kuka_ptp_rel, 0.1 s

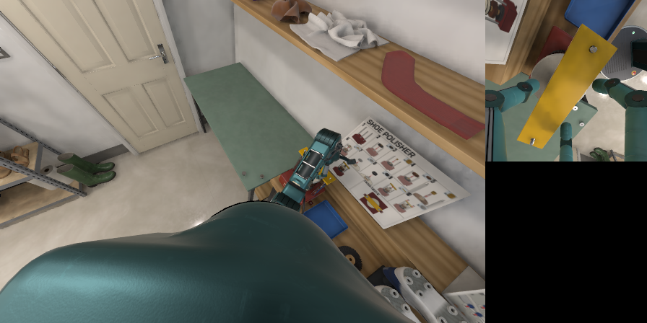R joints 21 29 94 -16 -86 -159, 534 -206 283, 0 0 -100, -70 72 0, 84, tips 0 -50 152, 43 25 153, -44 25 152. Torso joints 830. Camera 95 18 929, 49 14 -86, 27 -96 0

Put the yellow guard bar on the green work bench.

; hold
